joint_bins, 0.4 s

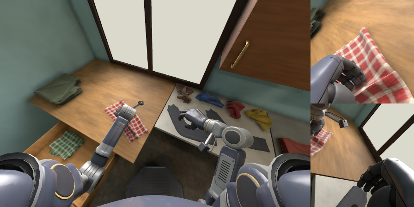R joints 12 -10 7 138 43 -86 -39, 361 -149 923, 28 19 -94, 77 54 34, 31, tips 15 24 124, 21 70 125, 4 70 125, -13 70 121, -28 72 109. L joints 37 17 -61 97 -19 -90 65, 478 204 775, 0 0 -100, -73 -68 -1, 49, tips 14 -12 124, 21 -75 125, 4 -76 125, -12 -76 122, -28 -79 109. Torso joints 553. Base. Head 0 52. Camera 106 -1 1407, 62 0 -79, 0 -100 0

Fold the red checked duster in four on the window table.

128 128 128 128 128 128 128 85 128 128 128 128 128 128 128 128 128 128 128 128 128 128 128 129 127 128 128 128 129 128 13 130 105 121 128 143 125 128 137 126 128 133 128 128 134 128 128 128 128 128 128 128
